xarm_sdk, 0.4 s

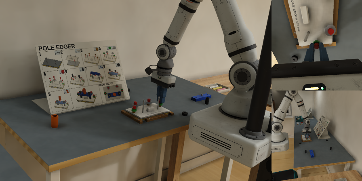R 409 75 55, 0 0 -100, 100 -10 0, 13. Base. Camera -563 1262 614, 65 -68 -33, -70 -71 8
arm.set_servo_cartesian([408.9, 74.9, 54.7, -180.0, -0.1, 84.4])
arm.set_gripper_position(99)
base.move(0.0, 0.0, 0.0)

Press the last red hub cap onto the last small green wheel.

arm.set_servo_cartesian([409.0, 74.9, 54.5, -179.9, -0.1, 84.4])
arm.set_gripper_position(176)
base.move(0.2, 0.0, 0.0)
